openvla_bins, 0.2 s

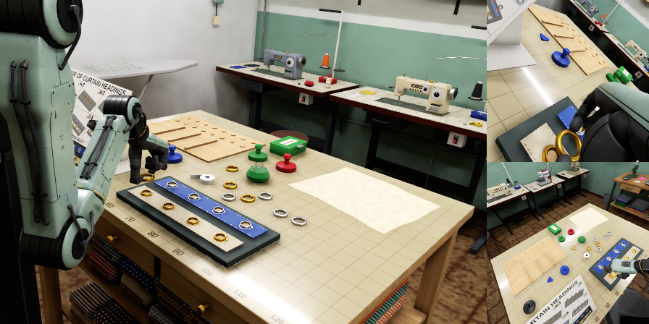R -268 48 1224, -6 92 38, 37 -33 87, 22, tips 22 28 129, 22 85 130, 8 53 78, -14 51 69. Base. Camera 595, 7 -92 -37

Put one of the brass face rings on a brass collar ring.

128 129 128 128 128 128 16 128 128 128 128 128 129 128 128 130 128 127 130 128 128 128
